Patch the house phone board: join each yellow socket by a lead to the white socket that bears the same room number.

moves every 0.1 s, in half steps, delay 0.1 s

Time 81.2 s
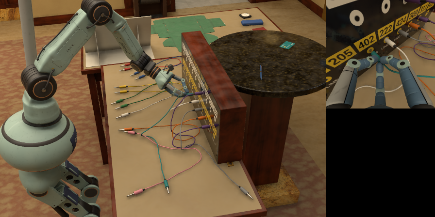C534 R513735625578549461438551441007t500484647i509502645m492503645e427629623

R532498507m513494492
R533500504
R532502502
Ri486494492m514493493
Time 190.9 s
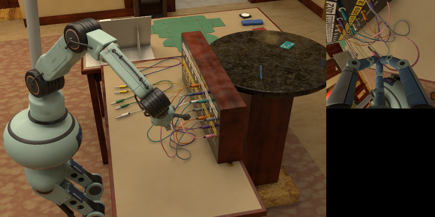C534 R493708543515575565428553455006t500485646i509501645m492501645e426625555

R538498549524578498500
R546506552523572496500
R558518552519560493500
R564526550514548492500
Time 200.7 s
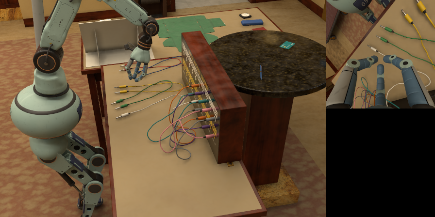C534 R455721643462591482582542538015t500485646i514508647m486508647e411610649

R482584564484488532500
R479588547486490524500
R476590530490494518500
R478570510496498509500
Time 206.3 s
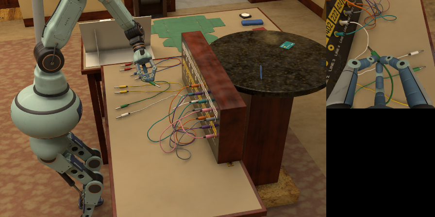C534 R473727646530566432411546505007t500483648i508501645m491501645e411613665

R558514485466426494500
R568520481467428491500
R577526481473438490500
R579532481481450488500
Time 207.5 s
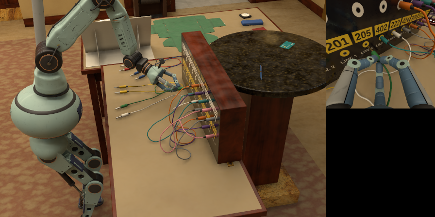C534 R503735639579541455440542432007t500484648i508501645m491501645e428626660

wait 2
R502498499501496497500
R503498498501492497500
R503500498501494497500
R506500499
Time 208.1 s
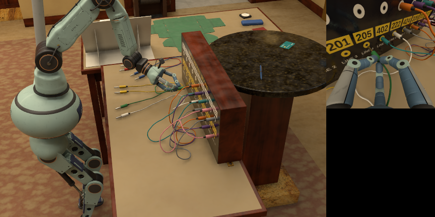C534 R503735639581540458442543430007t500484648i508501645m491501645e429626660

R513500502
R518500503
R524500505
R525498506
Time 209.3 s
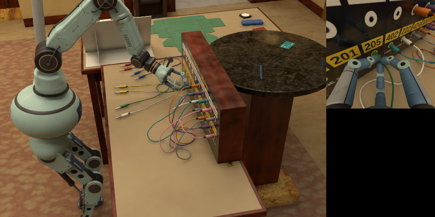C534 R513735641581540458443543430007t500485647i508505645m491505645e431629660

hold
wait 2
R503500501t500500499i507503501m494503501
R492500498i508504501m493504501
R492502498i509504502m493504502
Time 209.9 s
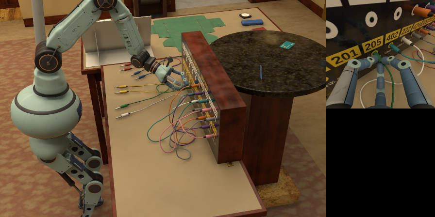C534 R513735642582540458443543430010t500485647i510506645m489506646e431629660

R492500498i504502501m497502501
R484494505501502502500i500500501m501500500
R471486514504506502500i498499500
R452480528507516505500
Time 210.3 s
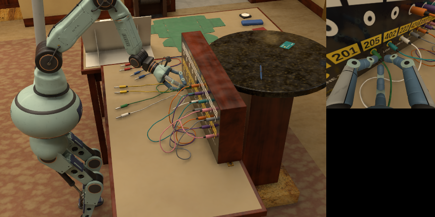C534 R510734642581541458442543431018t500485646i515509647m485509647e430627660

R435474536515528510500
R432474538522544515500
R433478537531558517500
R441486537535564517500
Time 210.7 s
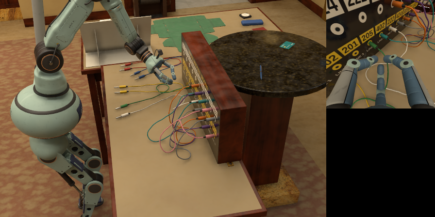C534 R496729649565552445424546453016t500485646i514508647m486508647e420620665

R444490535539568515500
R449494532539568512500
R454496529539570507500
R459498529539572503500
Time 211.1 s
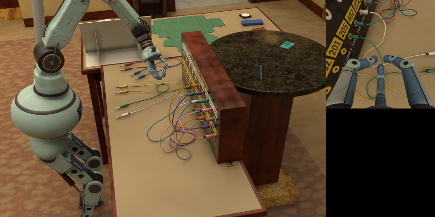C534 R484727656530573439411544509016t500485646i514508647m486508647e414616667

R461502525536572498500
R463504524532574491500
R464504526527576487500
R466506525521576485500
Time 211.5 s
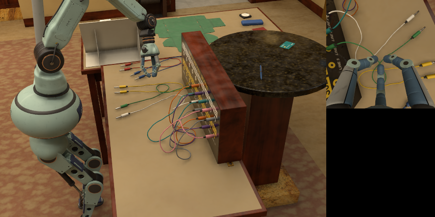C534 R474728662504587450433539563016t500485646i514508647m486508647e414615665

R469508523515576482500
R470510524506576483500
R471512526500576484500
R475514524495578487500
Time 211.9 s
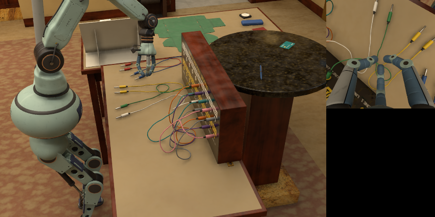C534 R467730667490591459483539590016t500485646i514508647m486508647e414615665

R476514523489578490500
R478516522486578492500
R481518523485578497500
R480522521485578502500
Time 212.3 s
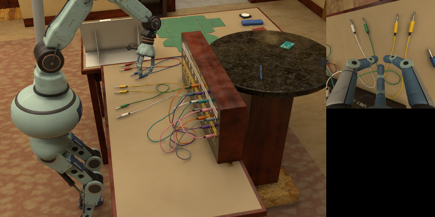C534 R461733672474588461538546580016t500485646i514508647m486508647e418619668

R482524520484576505500
R481528518485576511500
R480532517487576514500
R479540515488572516500
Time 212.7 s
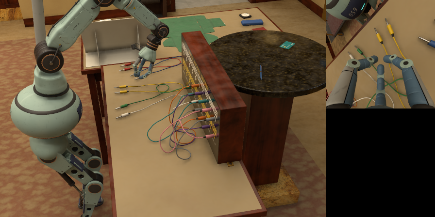C534 R456739677450582473571557541016t500485646i514508647m486508647e427627669

R478546513493562516500
R479546508496546514500
R481538504500528507500
R488526503500514504500
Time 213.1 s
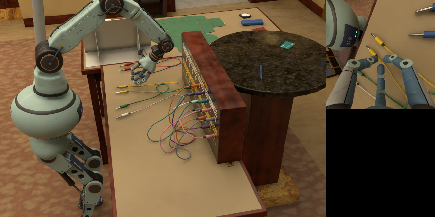C534 R452748680434575493574566507016t500485646i514508647m486508647e435636667

R493516500
hold
hold
hold
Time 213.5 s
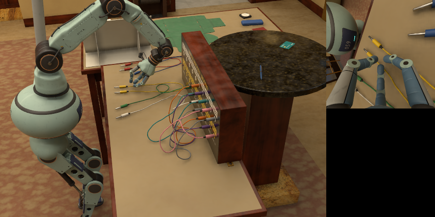C534 R450750680433574495574567505016t500485646i514508647m486508647e437639666

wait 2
R487500505
R471502510
R458508515501498497500
R453516518
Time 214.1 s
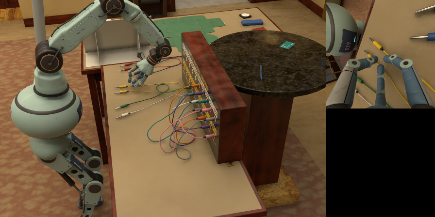C534 R447751681433574495574567505016t500485646i514508647m486508647e436637667

R462526515
R477534509
R490528503
R498516501
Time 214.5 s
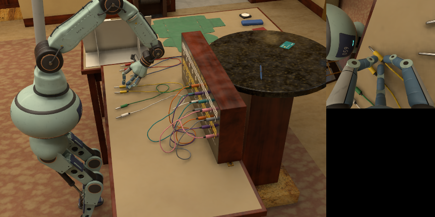C534 R439756684434575495575566506016t500485646i514508647m486508647e435637670

hold
R497508499i501505502
Ri501506502m499506502
Ri502507502m499507503
Ri488497496m512497496
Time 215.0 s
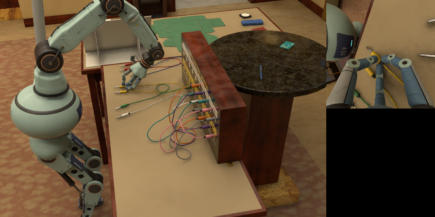C534 R439757685434575495575566506012t500484646i512504645m487504645e435638670

Ri480493490m521493490
Ri482494491m519494491
Rt500503499i485496492m515496492
Ri486497493m515497493
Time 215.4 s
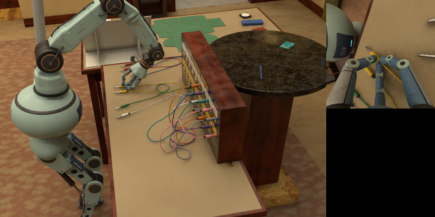C534 R439758685434575495574567506008t500482647i508501644m491501644e435638670

Rt500504499
hold
hold
hold
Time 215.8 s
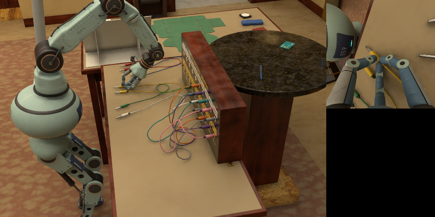C534 R439758685434575495574567506008t500482647i509501644m492501645e436638670

hold
R500486500
R502466496499504498500
R507440489497518499500
R515420482494532501500t500501499
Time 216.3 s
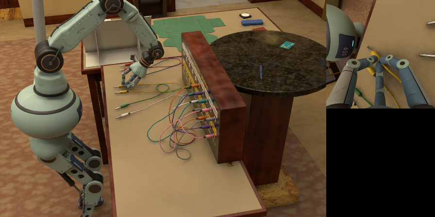C534 R439754684434575495575566505006t500484647i509501645m492501645e434636669

R525418471490552503500
R532432463487568505500t500501500
R536448458486578508500
R536462458487580510500
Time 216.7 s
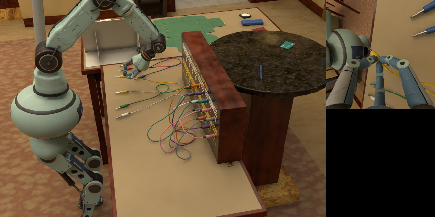C534 R444738679435574514570567473006t500484647i509501645m492501645e429626658

R535474456488582512500
R535480456490582511500
R537482455492582514500
R536484458495582515500
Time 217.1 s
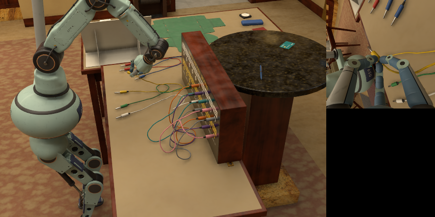C534 R452732671447572545535566434006t500484647i509501645m492501645e426622645

R536488458497582515500
R534488459499582514500
R534488459500582516500
R533490462504582514500
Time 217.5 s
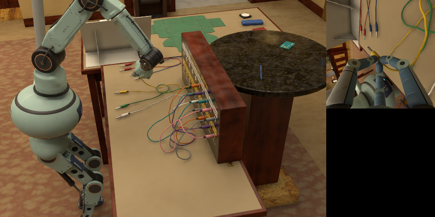C534 R461729663474569568482566427006t500484647i509501645m492501645e422619635

R534492464506582515500
R537492464508582514500
R541494467509580511500
R546496471511580510500
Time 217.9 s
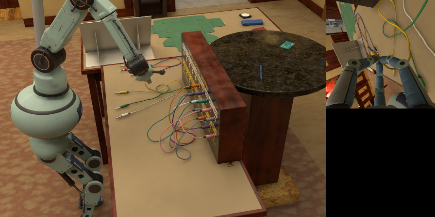C534 R470726655512565575436563456006t500484647i509501645m492501645e416615630

R557504478513580506500
R568512486512578505500
R575524498511564503500
R579532509510548501500
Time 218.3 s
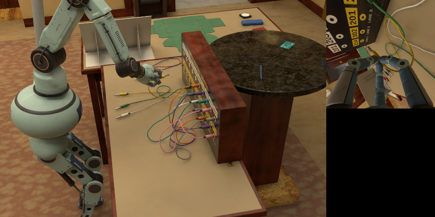C534 R483727649550561562420560505006t500484647i509501645m492501645e414613630

R572532516505530501500
R552526518502514499500
R531518517
R515510510
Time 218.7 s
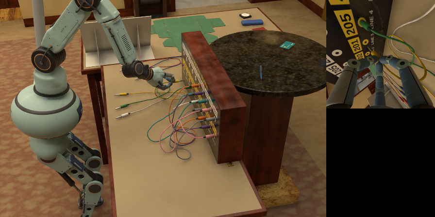C534 R498733651563559551423558528006t500484647i509501645m492501645e422619633

R506502503
hold
hold
hold
hold
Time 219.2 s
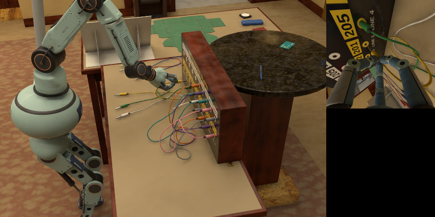C534 R500735652563558551424559528006t500484647i509501645m492501645e423620633

R502500503501504497500
R501502506501508497500
R502502508501508497500
R504502507500506496500
